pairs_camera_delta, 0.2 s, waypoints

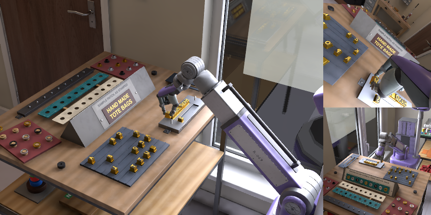R 25 19 1675, 9 87 49, -85 -19 48, 0, tips 15 34 121, 16 62 122, 7 33 70, -8 28 65, -17 31 57. Base. Camera 1021, 1 -83 -55

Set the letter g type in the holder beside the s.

position x=+56 y=-15 z=+45 rotation rx=-0.2 ry=+0.7 rz=-1.2 thumb thumb_x=+2 thumb_y=+12 thumb_z=-5 index index_x=+2 index_y=-12 index_z=-3 middle middle_x=+0 middle_y=+0 middle_z=+1 ring ring_x=+0 ring_y=+0 ring_z=-1 little little_x=+0 little_y=+0 little_z=+1 | base forward=-1 left=+0 turn_left=+0.0
